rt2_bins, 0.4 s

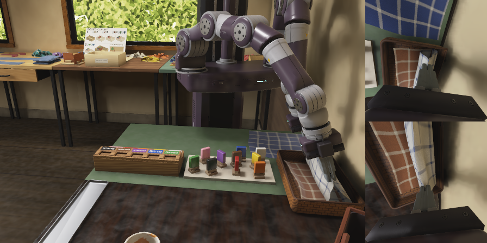R 603 66 92, 19 31 -93, 28 89 35, 2. L 422 130 91, 12 34 -93, 30 88 36, 2. Base. Camera 1214 -480 525, -91 20 -36, 22 98 0

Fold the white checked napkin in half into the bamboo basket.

0 122 113 113 128 128 128 248 123 113 114 128 128 128 251 128 128 128
